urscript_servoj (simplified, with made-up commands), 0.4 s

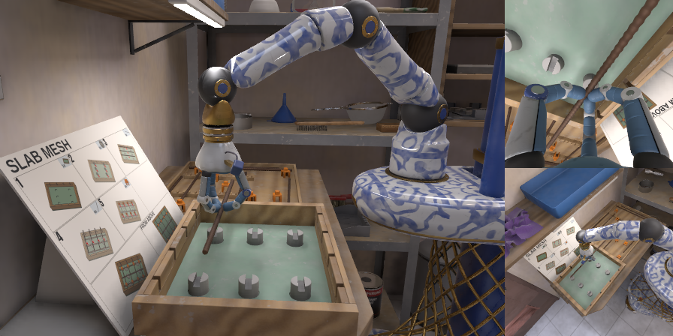R joints -38 48 -14 72 11 62 24, 554 287 90, 0 -1 -100, 100 0 0, 3, tips 0 -14 131, 4 5 132, -6 4 132. Torso joints 527. Base. Camera 448 1049 390, 5 -96 -26, -100 -5 1
servoj([-0.6684, 0.8427, -0.2408, 1.2503, 0.1935, 1.0782, 0.4172])
rq_move(250)
set_thumb([0.000, -0.014, 0.131])
set_index([0.004, 0.005, 0.132])
set_middle([-0.006, 0.004, 0.132])
set_torso([0.527])
set_base([0.000, 0.000, 0.0000])

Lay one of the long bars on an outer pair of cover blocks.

servoj([-0.7125, 1.0540, -0.2218, 0.8775, 0.1992, 1.2256, 0.5367])
rq_move(229)
set_thumb([0.000, 0.004, 0.117])
set_index([-0.018, -0.011, 0.105])
set_middle([0.018, -0.010, 0.105])
